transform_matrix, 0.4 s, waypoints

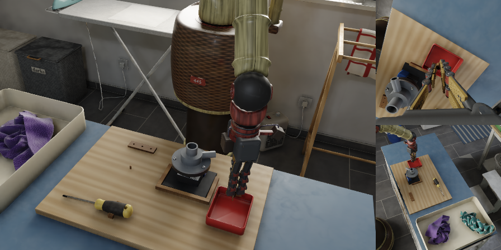R 651 310 109, -1 -1 -100, 80 60 -1, 11. Camera 1292 459 759, -74 -33 -59, -44 90 4
matrix: -0.596 0.803 -0.010 0.651 0.803 0.596 -0.007 0.310 0.000 -0.013 -1.000 0.109; gripper: 0.011

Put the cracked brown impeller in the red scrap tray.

matrix: -0.596 0.803 0.000 0.661 0.803 0.596 -0.002 0.316 -0.001 -0.001 -1.000 0.102; gripper: 0.000
